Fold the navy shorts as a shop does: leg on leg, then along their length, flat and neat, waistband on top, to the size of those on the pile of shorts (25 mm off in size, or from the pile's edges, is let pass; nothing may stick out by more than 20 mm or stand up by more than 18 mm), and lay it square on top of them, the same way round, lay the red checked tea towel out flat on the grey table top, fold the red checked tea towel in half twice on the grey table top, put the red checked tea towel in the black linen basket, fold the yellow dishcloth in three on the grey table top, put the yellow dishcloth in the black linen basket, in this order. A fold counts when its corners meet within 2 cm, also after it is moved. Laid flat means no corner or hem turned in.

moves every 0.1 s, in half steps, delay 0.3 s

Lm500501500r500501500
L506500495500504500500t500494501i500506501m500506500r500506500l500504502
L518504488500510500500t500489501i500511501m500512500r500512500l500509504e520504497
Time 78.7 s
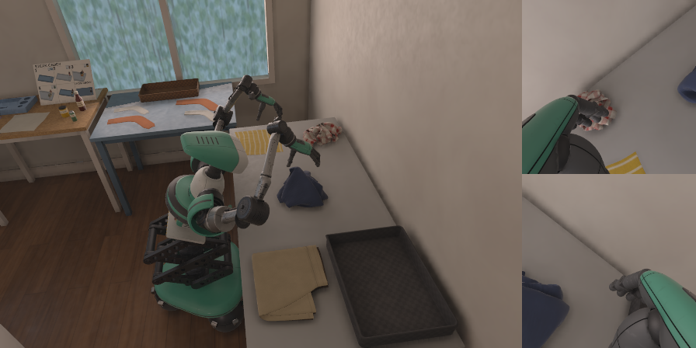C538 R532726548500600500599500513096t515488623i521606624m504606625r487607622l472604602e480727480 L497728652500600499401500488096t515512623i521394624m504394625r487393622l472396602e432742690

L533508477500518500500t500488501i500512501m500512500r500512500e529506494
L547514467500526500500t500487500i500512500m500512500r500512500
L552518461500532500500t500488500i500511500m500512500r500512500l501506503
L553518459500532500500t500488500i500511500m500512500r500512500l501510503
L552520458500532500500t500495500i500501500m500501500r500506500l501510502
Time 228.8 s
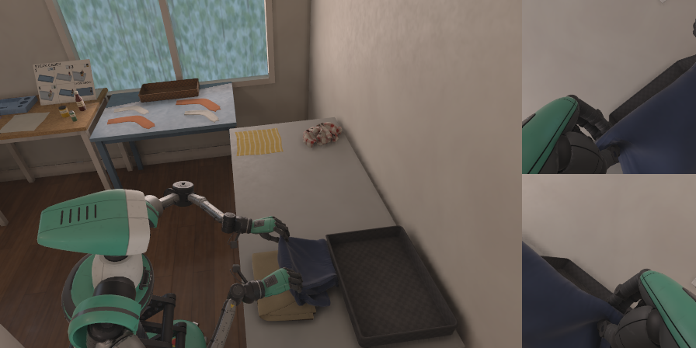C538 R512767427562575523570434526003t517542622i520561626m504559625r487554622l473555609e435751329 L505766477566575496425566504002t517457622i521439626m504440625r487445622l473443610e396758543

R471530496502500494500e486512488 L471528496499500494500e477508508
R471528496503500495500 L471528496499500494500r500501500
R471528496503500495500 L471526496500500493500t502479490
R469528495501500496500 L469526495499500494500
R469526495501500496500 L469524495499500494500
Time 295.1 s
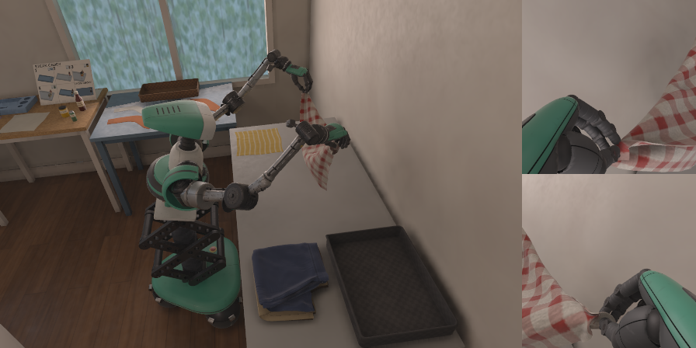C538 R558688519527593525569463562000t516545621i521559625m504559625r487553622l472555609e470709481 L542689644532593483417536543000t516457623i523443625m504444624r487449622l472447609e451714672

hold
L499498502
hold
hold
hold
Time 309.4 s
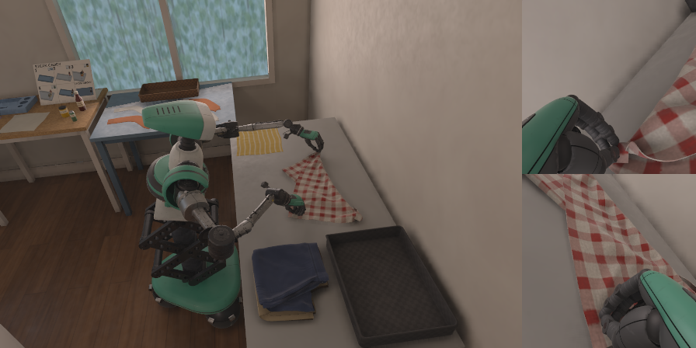C538 R520794541502600502580497560000t515547620i521556624m504556623r488557621l472559609e451741456 L563785656542588480421547538000t515458623i520443625m504444625r487450622l472448609e441759678

hold
Rt500488504i500503502m500503502r500504500l500504500
R500496500
R500490500
R500482500t501494502l500501500
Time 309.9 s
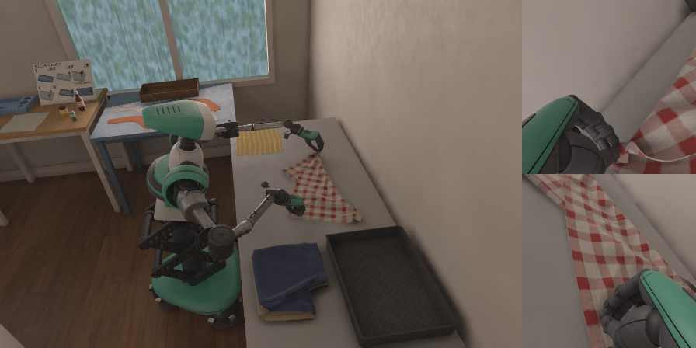C538 R520794541502600502580497560000t514549620i521556624m504554624r488554621l472556609e451741456 L563785656542588480421547538000t515458623i520443625m504444625r487450622l472448609e441759678

R498474499
R498472499t500499500
R500472500
R500476500
R500482500
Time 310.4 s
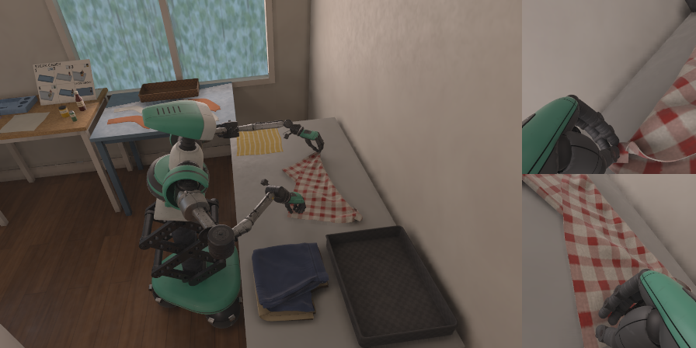C538 R520789541502600502580497560007t515536625i521558626m504558625r487559621l472560609e451739456 L563785656542588480420547538000t515458623i520443625m504444625r487450622l472448609e441759678

hold
R500496500
hold
hold
R497504500t500498500i500502500m500502500r500502500l500502500
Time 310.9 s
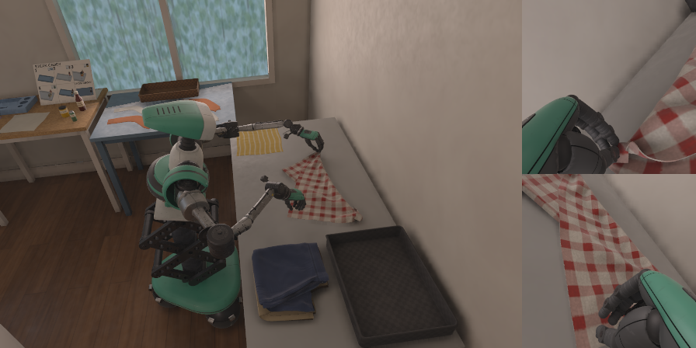C538 R520785541502600502580497560007t515536624i521558626m504558625r487559621l472560609e451739456 L563785656542588480420547538000t515458623i520443625m504444625r487450622l472448609e441759678

R497506500t500492500i500507500m500508500r500507500l500507500
R498510499t500487500i500512500m500512500r500512500l500511500
R497510498499500502500t500499500i500501500m500501500r500501500l500501500
R496512499t500498500i500502500m500503500r500502500l500503500
R497512500t500496500i500504500m500505500r500505500l500505500
R497514500r500507500
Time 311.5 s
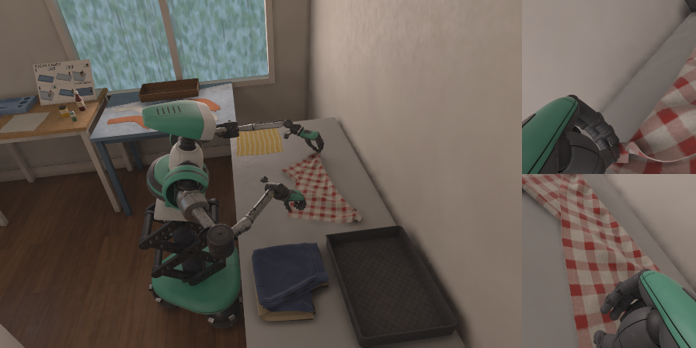C538 R519787541502600502580498560025t515527625i521567626m504567625r487567621l472569610e451739456 L563785656542588480420547538000t515458623i520443625m504444625r487450622l472448609e441759678

R498514499
R498512499
R500512500
R500510500
R500506500
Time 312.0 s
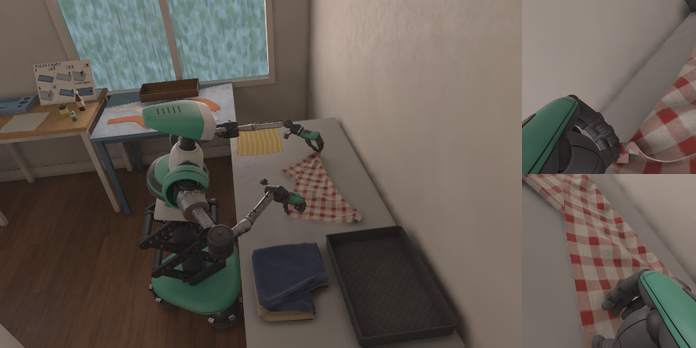C538 R519790541501600501580498560033t515523625i521571626m504571625r487572621l472573610e450740456 L563786656542588480420547538000t515458623i520443625m504444625r487450622l472448609e441759678

R500502500
hold
hold
hold
R499502502
R500506500
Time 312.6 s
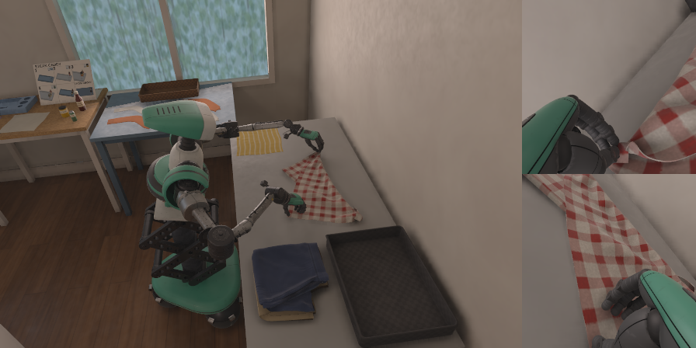C538 R519792541501600501580498560034t515523625i521571626m504571625r487572621l472573610e451740456 L563786656542588480420547538000t515458623i520443625m504444625r487450622l472448609e441759678

R498506499
R498506499
R500506500
R500506500t500499500
hold
Rt501501500i500499500m500498500r500498500l500499500
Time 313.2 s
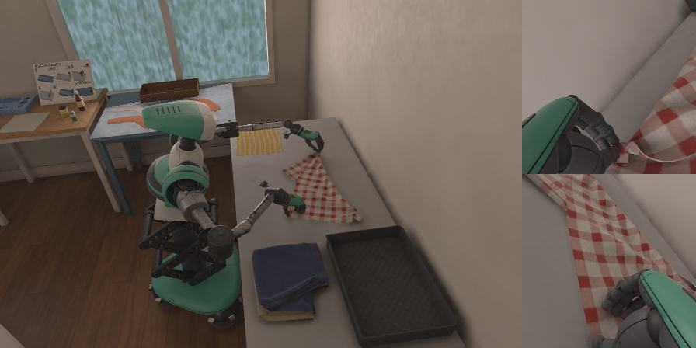C538 R519793541501600501580498560034t515523624i521571626m504571625r487572621l472573610e451741456 L563785656542588480421547538000t515458623i520443625m504444625r487450622l472448609e441759678

hold
Rt500502500i500497499m500498500r500498500l500498500
R500506500t501503500i500497499m500499500r500494500l500494500
Rt501511498i500493499m500498500r500494500l500494500
Rt500501500i500501500m500500501r500498500l500498500
Rt501509498i500497499m500497499r500497500l501497500
Rt500497501i500502501m500499500r500503500l500503500
R500506500t500498501i500499501m500498500r500501500l500501500
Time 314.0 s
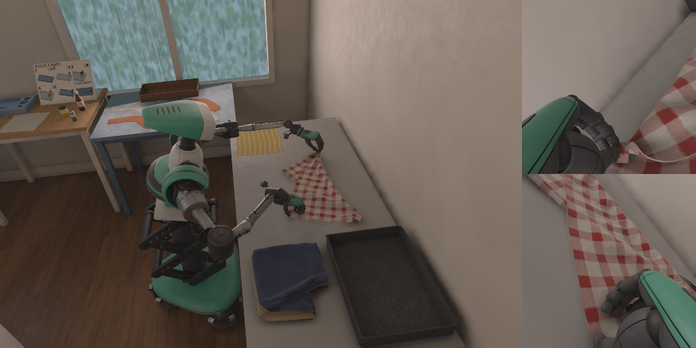C538 R519793541501600501580498560024t515529623i521565625m504568625r487565621l472567610e451741456 L563785656542588480421547538000t515458623i520443625m504444625r487450622l472448609e441759678

Rt500500501m500499500r500498500l500498500
R498506499t501511497i500493498m500496499r500495500l500495500
Rt502519494i500490496m500494498r500495500l500495500
Rt501516495i500492497r500497500
Rt501508498m500497500r500498500l500498500
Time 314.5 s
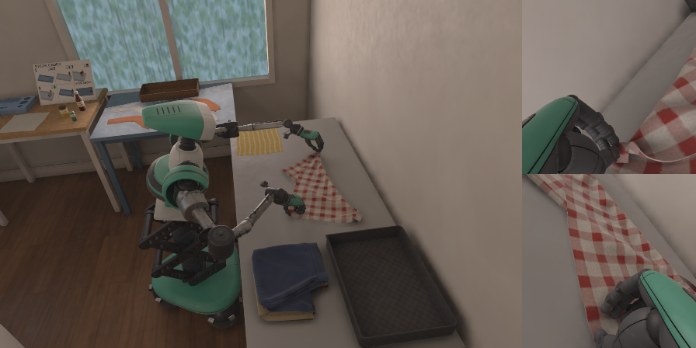C538 R519793541501600501580498560021t515531623i521565626m504566625r487565621l472567610e451741456 L563785656542588480421547538000t515458623i520443625m504444625r487450622l472448609e441759678

R498504499t500500501i500499501r500498500l500498500
Rt498486505i500506503m500502502r500502500l500502500
Rt499490504i500506502r500499500l500499500
R500506500t500502500i500501500m500499500r500498500l500498500
Rt499494502i500503501m500502501r500498500l501498500
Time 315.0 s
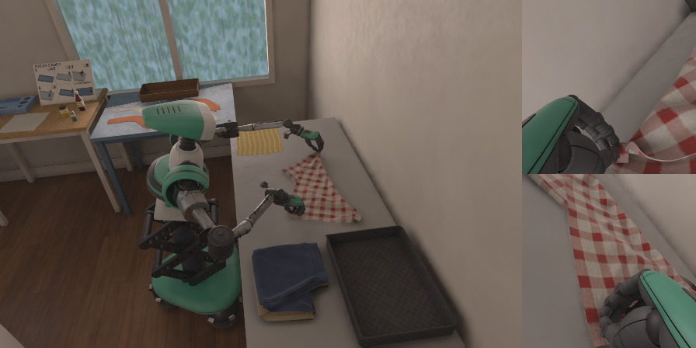C538 R519794541502600501580498560001t516543621i521558623m504561624r487560621l472562610e450741456 L563785656542588480421547538000t515458623i520443625m504444625r487450622l472448609e441759678

Rt500501500i500498500m500500501r500498500l501498500
Rt501508497i500495499m500498500
Rt501512496i500493498m500497499
R498506499t501513495i499492498m500496499r500499500l500499500
Rt502513494i499491497m500496499r500498500l500499500
Rt502511495l500498500
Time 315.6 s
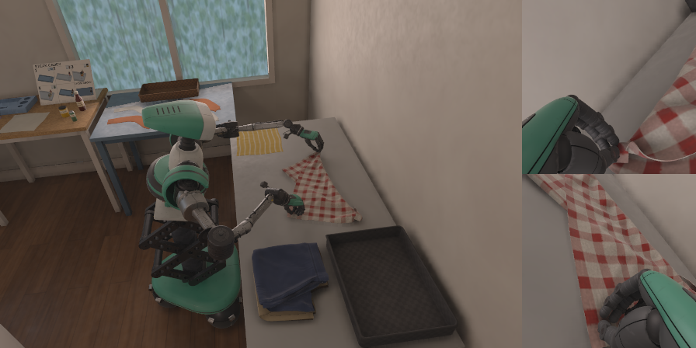C538 R519794541502600501580498560000t516545621i521557624m504559624r487558622l473560610e451741456 L563786656542588480420547538000t515458623i520443625m504444625r487450622l472448609e441759678

R500500500500500500500t500488504i501503501m500504502r500501500l500501500
Rt500496502i500499500m500502501r500499500l500498500
Rt501507498i500494498m500499500r500498500
Rt502517493i499491497m500496499r500498500
Rm500496499
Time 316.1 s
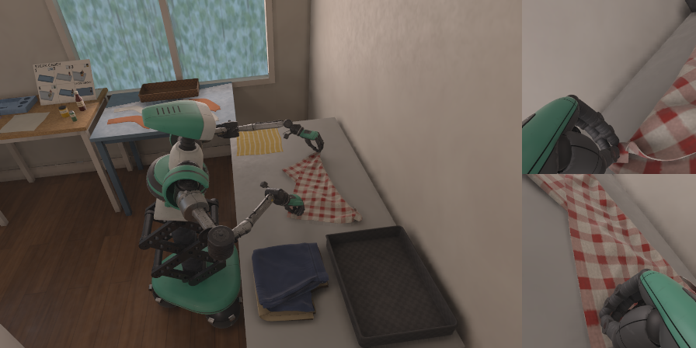C538 R519794541502600502580497560000t515544621i521557624m504558624r487557622l473559610e450741456 L563786656542588480420547538000t515458623i520443625m504444625r487450622l472448609e441759678

Rt500492504i500502502m500501502r500498500l500497500
Rt500494504i501499501m500498502r500495500l500494500
Rt500496503i501498501r500495500l500494499
Rt500501501i500496500m500496500r500495500l500495499
R500506500t500502501i500495500m500495500r500496500
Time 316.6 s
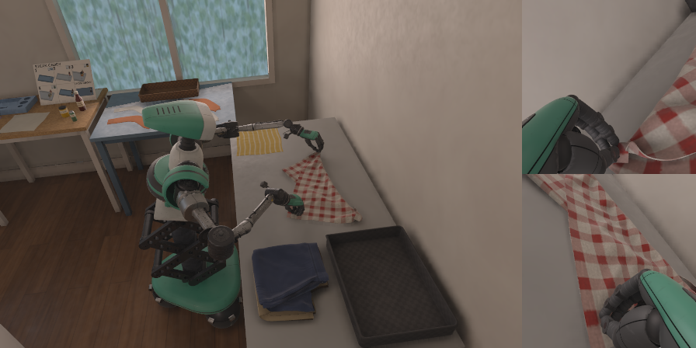C538 R519793541502600502580497560000t515547621i520556624m504555624r487555622l473556610e450741456 L563785656542588480421547538000t515458623i520443625m504444625r487450622l472448609e441759678

Ri500494500m500495500
Rt501503500i500493499m500495500
Ri499494498m500497499
R500508497t502513496i499489497m500494498
Rt503525490i498484494m501492496
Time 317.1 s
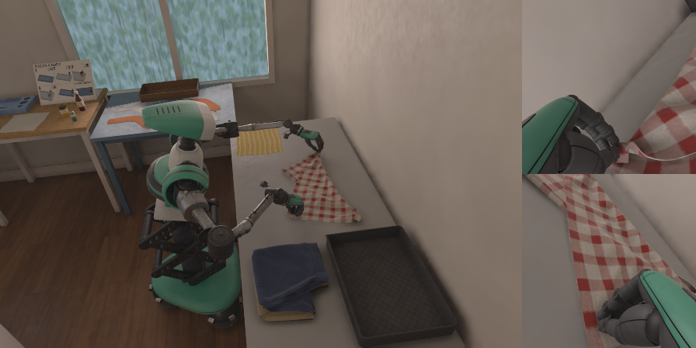C538 R519793542502600502580497560000t514545625i522554627m504551626r487547622l472549609e451741456 L563785656542588480421547538000t515458623i520443625m504444625r487450622l472448609e441759678

R500506497t504533484i498480491m501490495
hold
hold
R498506499
Rt506528486
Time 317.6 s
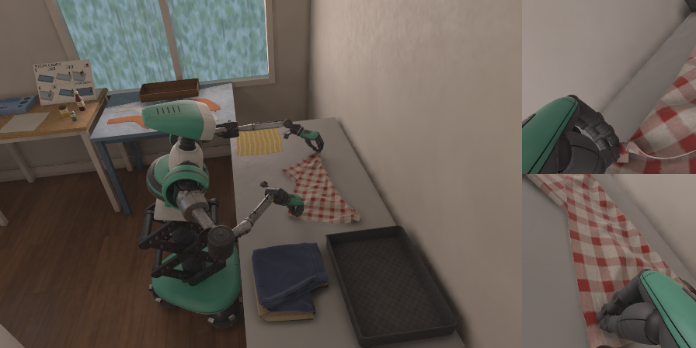C538 R519793542502600502580497560000t514548624i521552626m503547625r487547622l472549609e451741456 L563786656542588479420547538000t515458623i520443625m504444625r487450622l472448609e441759678

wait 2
R500504497t506526488i499481492
R500502497t504512494i500490496m502498498r500504500l500504501
R501498498t503495500i500500499m502506500r500510501l500507500
R500494500t502488501i500504500m501510501r500509500l500508500
R499490502i500507500m500508501r500507500
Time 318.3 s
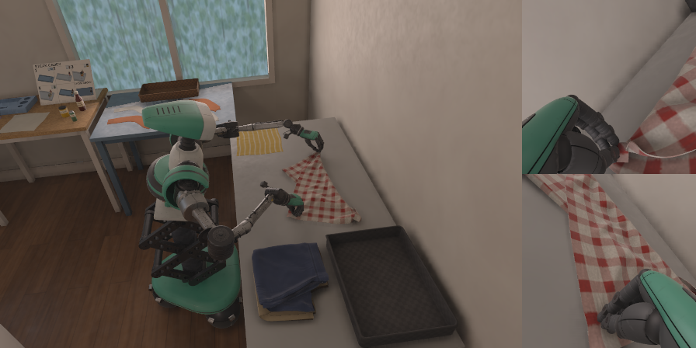C538 R519793541502600502580497560000t513549624i520553626m502547625r487547622l472549609e450741456 L563785656542588480420547538000t515458623i520443625m504444625r487450622l472448609e441759678

R500486500t500494501i500499499m500503501r500499499l500501500
R502488501501500498500t500494500i500503499m500505500r500504500l500505500
R502490501502500497500t500498500i500500499m500502500r500501500l500503500
R503490502502500497500t500493500i500507500m500508500r500507500l500508500
R503492502502500497500t500489500i500511500m500511500r500511500l500511500
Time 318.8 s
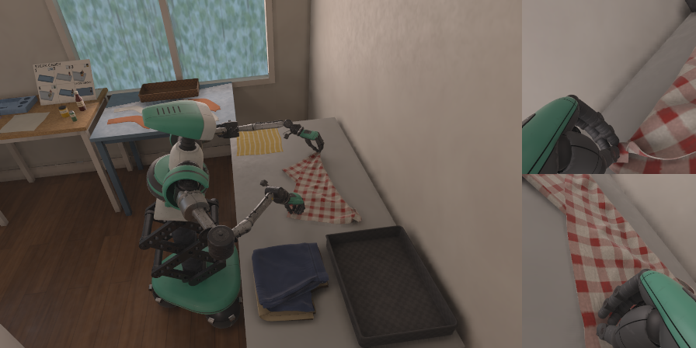C538 R519791541502600502580497560003t515538625i521556626m504556625r487556621l472558609e450740456 L563785656542588480421547538000t515458623i520443625m504444625r487450622l472448609e441759678

R504498505t500484500i500515500m500515500l500513500
R502504504t500484500i500515500m500515500r500512500l500514500
R502508504r500511500
R502510501l500506500
R500512500
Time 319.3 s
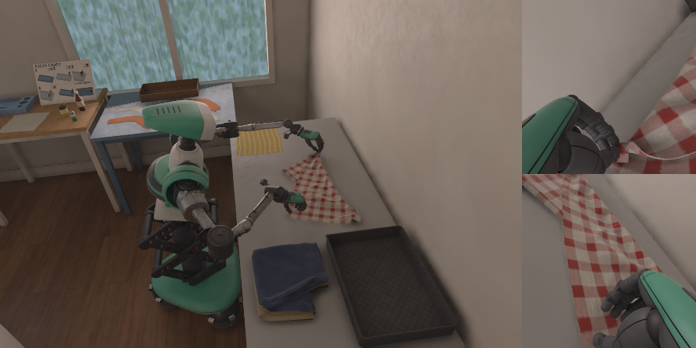C538 R520790542504600503579494560032t515524625i521571625m504571625r487569622l472572609e450740456 L563785656542588480420547538000t515458623i520443625m504444625r487450622l472448609e441759678

R498510499
R500508500r500501500
R500506500
hold
hold
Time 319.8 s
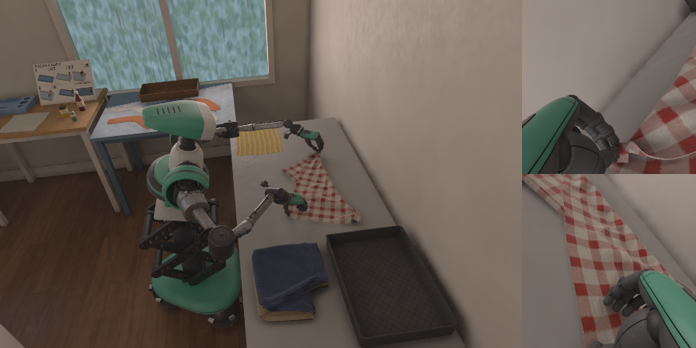C538 R520793543504600503580495560048t515516625i521578625m504578625r487578622l472580609e451741456 L563785656542588480420547538000t515458623i520443625m504444625r487450622l472448609e441759678

hold
Rt501499500
R500504500
R500506500
hold
hold
hold
R500508500
hold
hold
R498506499t502500500
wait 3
R499506502500500500500
R499506502499500502500t502500501
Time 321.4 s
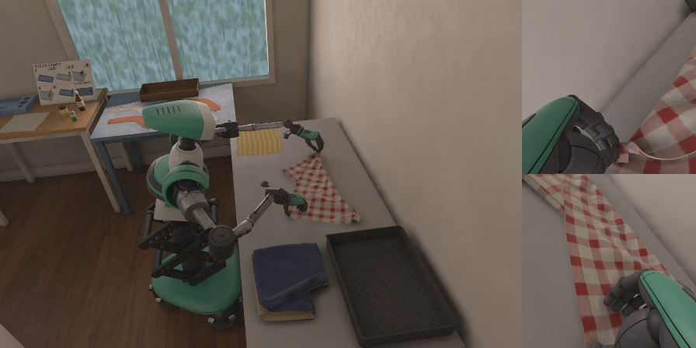C538 R520793543504600503580495560048t515515624i521578625m504578625r487579622l472580609e451741456 L563785656542588480421547538000t515458623i520443625m504444625r487450622l472448609e441759678

R500508500
R500506500498500503500
R500508500498500503500
R500506500498500503500
R500506500
Rt501499500
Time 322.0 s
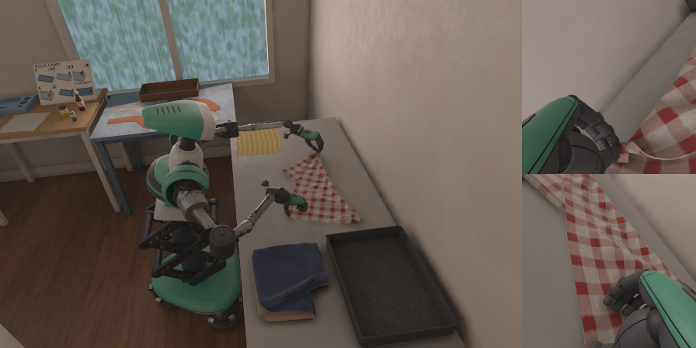C538 R520793543502600501580498561048t515515625i521578625m504578625r487579622l472580609e452742457 L563785656542588480420547538000t515458623i520443625m504444625r487450622l472448609e441759678

R497506500
R497508500
hold
hold
hold
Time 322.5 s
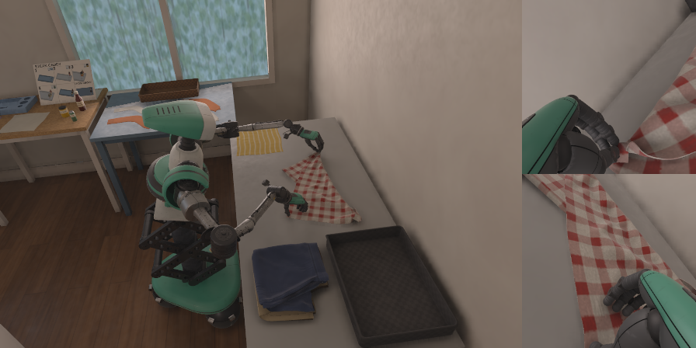C538 R520793543501600500580499561048t515516625i521578625m504578625r487579622l472580609e453742458 L563785656542588480420547538000t515458623i520443625m504444625r487450622l472448609e441759678

R500508500499500502500
R500508500498500503500
R500506500498500503500
hold
R498506499499500502500t501499500
R498508499498500503500
hold
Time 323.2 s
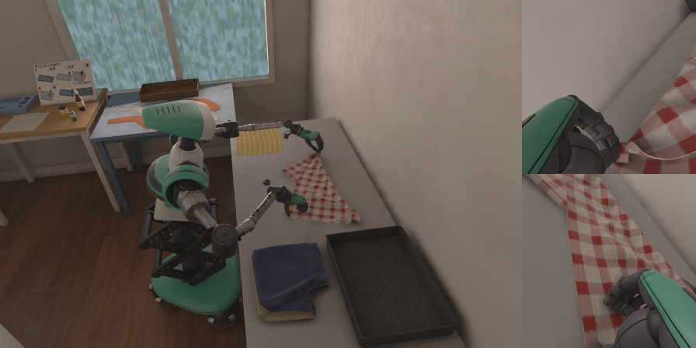C538 R521793543499600499580502561048t515515624i521578625m504578625r487579622l472580609e454742458 L563786656542588480420547538000t515458623i520443625m504444625r487450622l472448609e441759678

Rm501501500
hold
R498508499i500501500
Rm500501501
hold
Rt499500500
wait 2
R498508499502500501500
Ri499501501
R498510499501500498500
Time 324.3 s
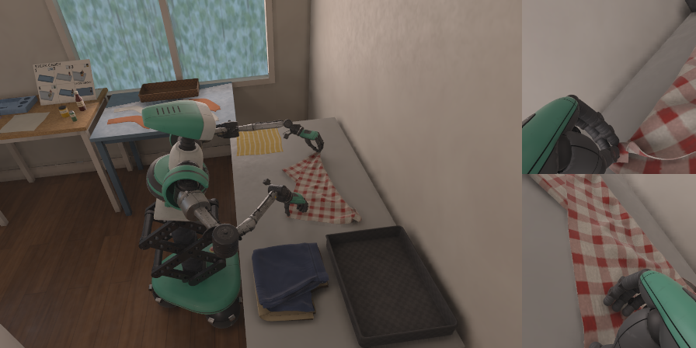C538 R521793543498600498579502561049t515515624i521578625m504578625r487579622l472580609e454742459 L563785656542588480421547538000t515458623i520443625m504444625r487450622l472448609e441759678

R498510499t500504500i500498500m500499500r500495500l500496500
Rt501515498i500493499m500496499r500494500l500494500
R498508499t502525495i500487497m500493498
Rt502530492i500484497m500491498r500496500l501497500
Rt502523493i500486497m500491499r500495500l501496500
